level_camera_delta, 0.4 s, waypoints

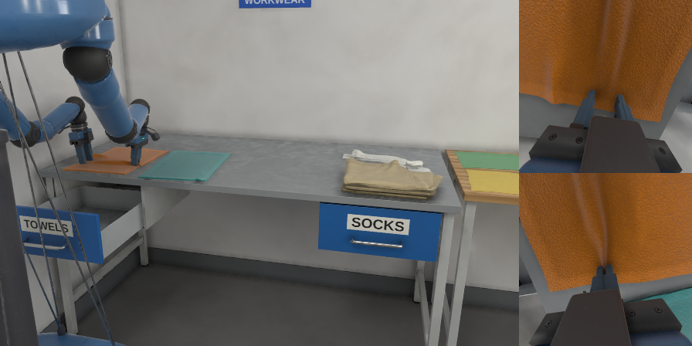R -502 522 1836, -17 98 5, 26 0 97, 4. L -718 523 1885, 10 99 -2, -25 1 -97, 37. Base. Camera 1319, 0 30 96, 100 0 0

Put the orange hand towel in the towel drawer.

R500505501500500500496 L500504501499501500507 B500500500
